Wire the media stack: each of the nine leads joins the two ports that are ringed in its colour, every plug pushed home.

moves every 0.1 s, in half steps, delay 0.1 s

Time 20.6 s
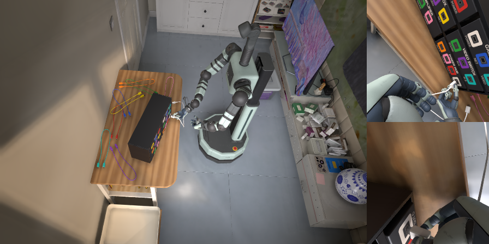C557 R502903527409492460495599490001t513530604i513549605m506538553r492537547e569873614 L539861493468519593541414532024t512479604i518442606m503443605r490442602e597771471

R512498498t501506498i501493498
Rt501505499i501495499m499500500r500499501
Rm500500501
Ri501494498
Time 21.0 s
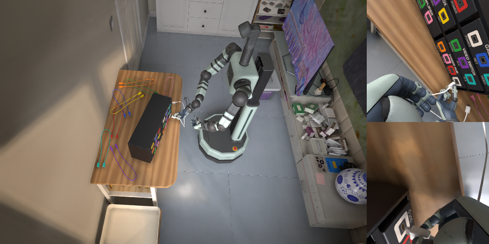C557 R503903527409491460495599490002t512529604i513550605m505538553r492536547e569873613 L539861493468519593541414532024t512479604i518442606m503443605r490442602e597771471

R502498501i501493498m500500501r500500501
hold
hold
hold
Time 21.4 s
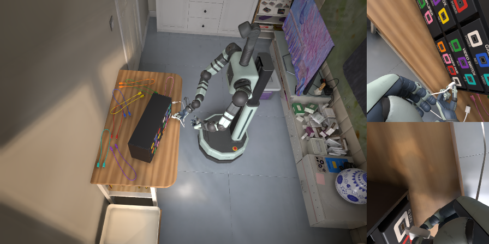C557 R503903527409491460495599490002t512529604i514549605m505538554r492536548e569873613 L539861493467519593541414532024t512479604i518442606m503443605r490442602e597771471

hold
R501498503501500498500
R501498503503500497500
R501498503507500494500
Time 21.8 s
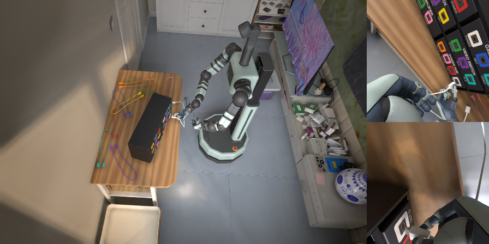C557 R503903527409492460496599491002t512529604i514549605m505538554r492536548e569873613 L539861493467519593541414532024t512479604i518442606m503443605r490442602e597771471

R499496504507500492500
R499498502507500492500
R501498503504500495500
hold
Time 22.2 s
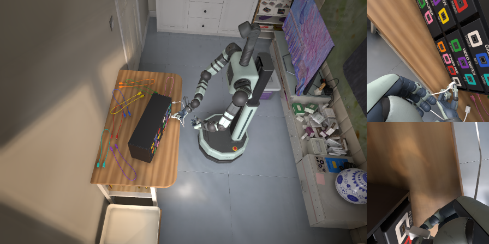C557 R503903527409500459501600496002t512529604i514549605m505538554r492536548e569873612 L539861493467519593541414532024t512479604i518442606m503443605r490442602e597771471

hold
hold
hold
hold
hold
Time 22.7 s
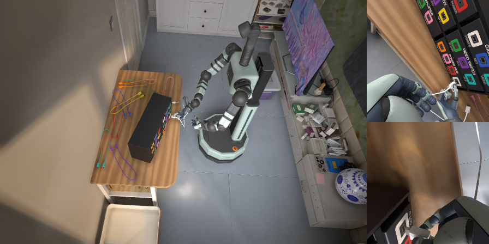C557 R503903527409500459501600496002t512529604i514549605m505538554r492536548e569873612 L539861493467519593541414532024t512479604i518442606m503443605r490442602e597771471

R501500503501500498500
R499500502
R499500502498502499500
R501498503
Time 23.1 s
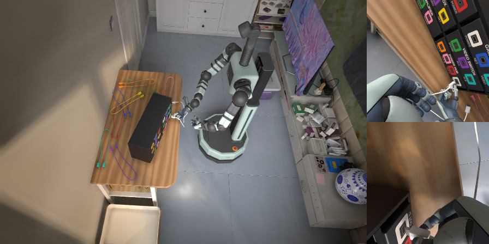C557 R502903527409501460502600496002t512529604i514549605m505538554r492536548e569873612 L539861493467519593541414532024t512479604i518442606m503443605r490442602e597771471

hold
hold
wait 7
R502498501501500498500
hold
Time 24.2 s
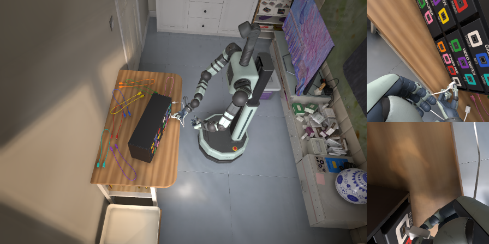C557 R502903527408501460503600496002t512529604i514549605m505538554r492536548e569873612 L539861493467519593541414532024t512479604i518442606m503443605r490442602e597771471

R499500504
R496498505
R494498504
R494498504
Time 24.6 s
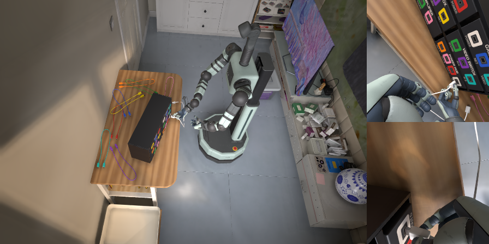C557 R501903527408501460503600496002t512529604i514549605m505538554r492536548e569873612 L539861493467519593541414532024t512479604i518442606m503443605r490442602e597771471

R493498506
R492496510t502507498i501492498
R493496508508502497500t502509497i501491497
R496496505515502495500t502510497i502489496r500500499
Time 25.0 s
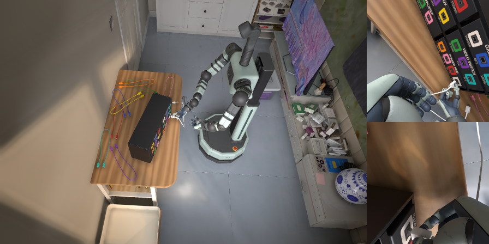C557 R500903528408503460504600498002t511529604i513549605m505538554r492536548e569873611 L539861493467519593541414532024t512479604i518442606m503443605r490442602e597771471

R497494503515500495500t502512496i502488495m500500499
R497496503510500497500t502513496i502486495
R497498503495500502500t503514495i503485494
R499498504480500507500
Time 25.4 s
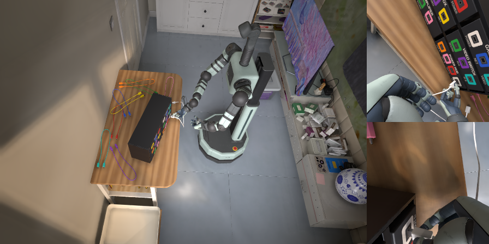C557 R500903528408507460506600503001t511530604i513549605m505538553r492536547e569872610 L539861493467519593541414532024t512479604i518442606m503443605r490442602e597771471

R498500506470502510500
R496500505470502510500i501485494
R498498506487500506500
R498496506504500500500
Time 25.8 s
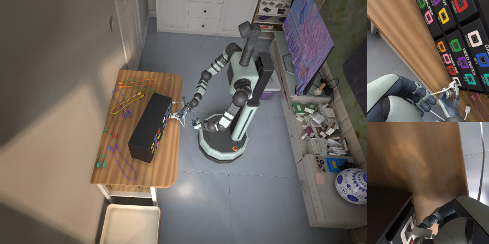C557 R500904528408495461501599487000t511530604i516549605m505538553r492536547e570874614 L539861493467519593541414532024t512479604i518442606m503443605r490442602e597771471

R497494503512500496500
R497494503515502495500
R497494503510502497500
hold
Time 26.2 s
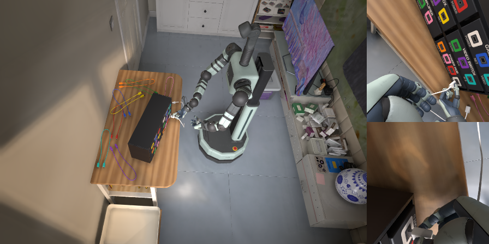C557 R500903528408502461504600496000t511530604i515549605m505538553r492536547e569873612 L539861493467519593541414532024t512479604i518442606m503443605r490442602e597771471

hold
hold
R496494505492500503500
R493494506487500506500
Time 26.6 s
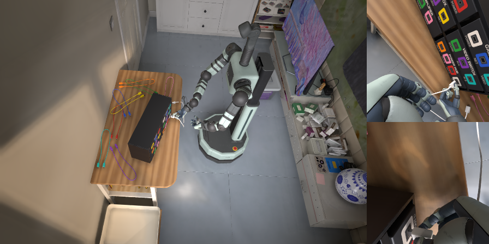C557 R500903528408500460503600494000t511530604i515549605m505538553r492536547e569873613 L539861493467519593541414532024t512479604i518442606m503443605r490442602e597771471

R493494506497500503500
R493494506507502499500
R494494504493502501500
R494496504477502508500
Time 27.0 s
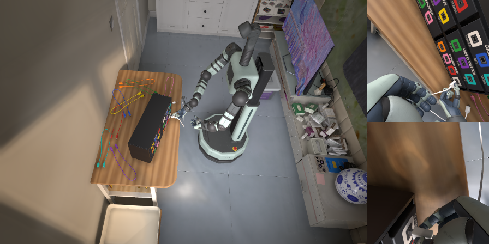C557 R500903528408500460503600494000t511531604i515549605m505538553r492536547e569873613 L539861493467519593541414532024t512479604i518442606m503443605r490442602e597771471

R493496506487500506500
R493494506504500500500
R494492504509502499500
R494494504
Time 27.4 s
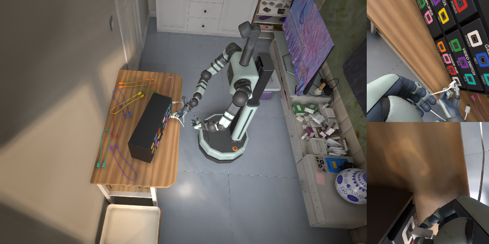C557 R500903528408497460501599488000t511531604i515550605m505538553r492536547e569874614 L539861493467519593541414532024t512479604i518442606m503443605r490442602e597771471

hold
hold
R491494507495500502500t504516494i502482492e504504500
R488492508492500503500t504518493i502480491
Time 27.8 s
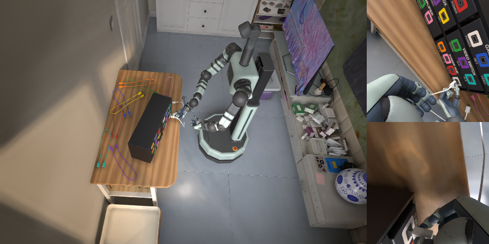C557 R500903528408497460501599489000t511531604i515550605m505538553r492536547e569874614 L539861493467519593541414532024t512479604i518442606m503443605r490442602e597771471

R490492509499502502500
R491492507507502499500
R491492505492502503500
R492494503477502508500
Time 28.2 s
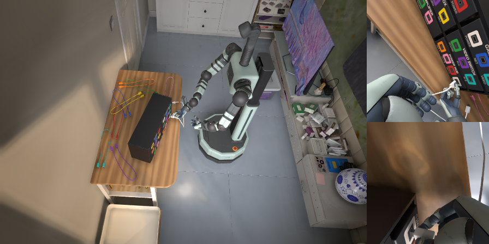C557 R500903528408497460502599489000t509532603i514550605m505538553r492536547e570874614 L539861493467519593541414532024t512479604i518442606m503443605r490442602e597771471

R492494503489502506500
R493494506504500500500
R494492504507500499500
hold
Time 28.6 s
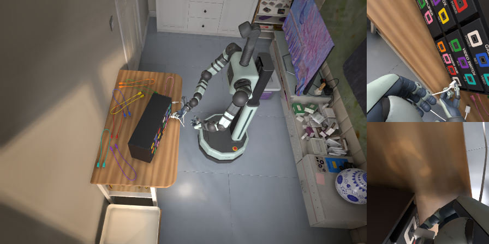C557 R500903529409494460500599484000t508532603i514550605m505538553r492536547e570875615 L539861493467519593541414532024t512479604i518442606m503443605r490442602e597771471

hold
hold
R497496501t506516494i503481492
R503498499t506515495i503482493
R505498498t506514495
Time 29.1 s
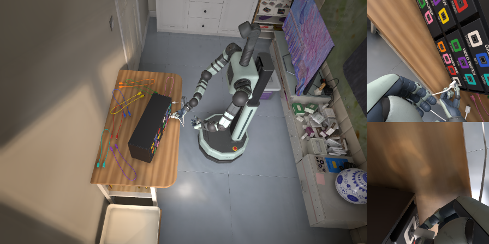C557 R500903529408494460500599485000t509531603i513550605m505538553r492536547e570875615 L539861493467519593541414532024t512479604i518442606m503443605r490442602e597771471

R508498497t505514495i502483493
Ri495485494
hold
Rt505512496i500487495
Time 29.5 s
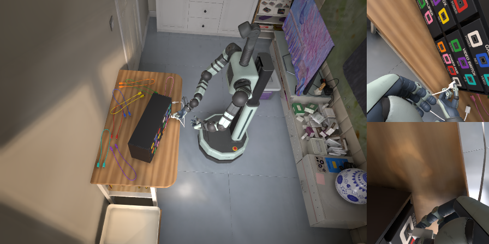C557 R500903528408494461500599485000t509531604i516549605m505538553r492536547e570875614 L539861493468519593541414532024t512479604i518442606m503443605r490442602e597771471

Rt505507498i502490497
Rt505506499i502492498
Rm500500501
Rr500500501
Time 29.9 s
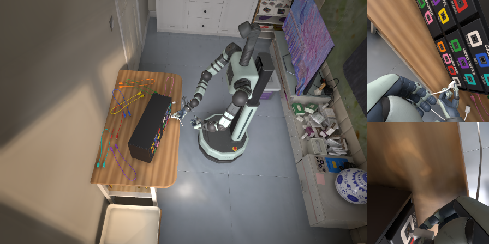C557 R500903528408494461500599485001t509530604i514550606m505538553r492536547e570875614 L539861493468519593541414532024t512479604i518442606m503443605r490442602e597771471

Ri500491497
hold
hold
hold
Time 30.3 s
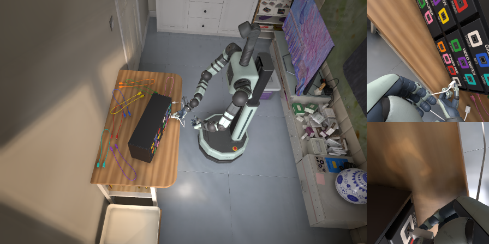C557 R501903528408494461500599485002t510529604i513550606m505538553r492536548e570875614 L539861493467519593541414532024t512479604i518442606m503443605r490442602e597771471

hold
R506498500
R511498500
R513498499
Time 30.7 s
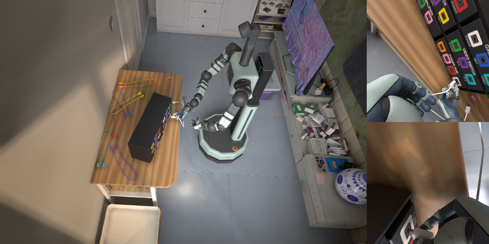C557 R501903528408494461500599485002t510529604i513549606m505538553r492536548e570875614 L539861493467519593541414532024t512479604i518442606m503443605r490442602e597771471

R512498498
R509498499
hold
hold
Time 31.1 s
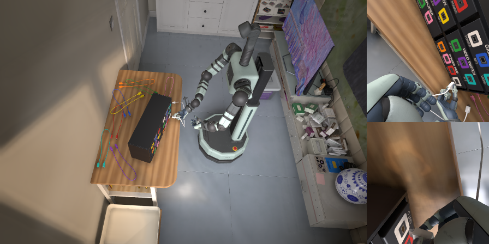C557 R503903527408494461500599485002t511529605i513549606m505538553r492536548e571875614 L539861493467519593541414532024t512479604i518442606m503443605r490442602e597771471

hold
R499498502502502501500
R499500504505504504500
R499500504507508505500
R496498505508512507500
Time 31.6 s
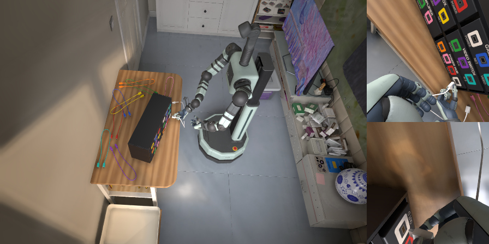C557 R503903527408493462498599487002t511529605i513549606m505538553r492536548e570875613 L539861493467519593541414532024t512479604i518442606m503443605r490442602e597771471

R496496505508510507500
R499498504505506504500
R501498503
R501498503502502501500
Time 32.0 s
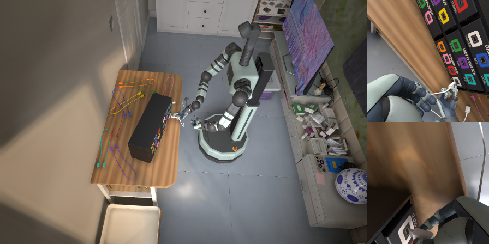C557 R502903528406491468493599492002t511529605i513549606m505538553r492536548e569873609 L539861493467519593541414532024t512479604i518442606m503443605r490442602e597771471

hold
hold
hold
hold
R501498503497502501500
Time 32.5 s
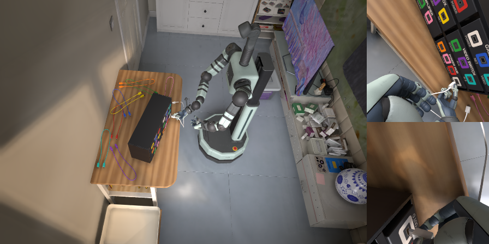C557 R501903528406491468493600493002t511529605i513549606m505538553r492536548e569872609 L539861493468519593541414532024t512479604i518442606m503443605r490442602e597771471

R501500503497504503500
R499500502
R497498503
R496498505
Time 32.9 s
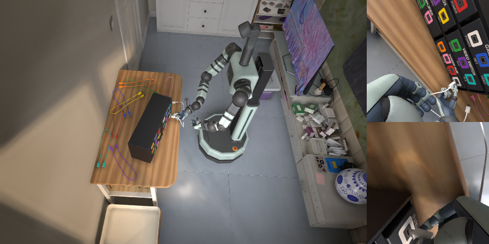C557 R501903528405490470492599492002t511529605i513549606m505538553r492536548e569872608 L539861493467519593541414532024t512479604i518442606m503443605r490442602e597771471

R495498507
R493496508
R491496507503500499500t503509498i502490497m500500501
R493494508508500497500t503510497i502489496
